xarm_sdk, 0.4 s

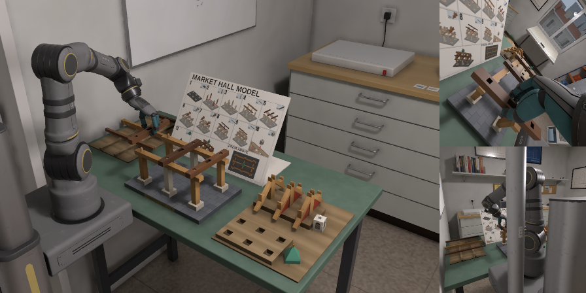R 368 11 171, 0 0 -100, 7 -100 0, 15, tips 13 24 104, 18 52 105, 4 52 105. Base. Camera -498 -949 803, 69 54 -48, 61 -79 0
arm.set_servo_cartesian([367.6, 10.6, 171.2, -179.8, -0.1, 3.9])
arm.set_gripper_position(161)
arm.move_thumb(13.0, 24.5, 104.0)
arm.move_index(17.9, 52.3, 104.8)
arm.move_middle(3.9, 52.4, 105.1)
base.move(0.0, 0.0, 0.0)

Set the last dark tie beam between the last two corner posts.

arm.set_servo_cartesian([365.4, -15.0, 167.2, -179.9, 0.0, -0.5])
arm.set_gripper_position(5)
arm.move_thumb(13.8, 36.7, 100.6)
arm.move_index(17.5, 44.8, 102.5)
arm.move_middle(4.2, 47.5, 102.8)
base.move(0.2, 0.0, 0.0)
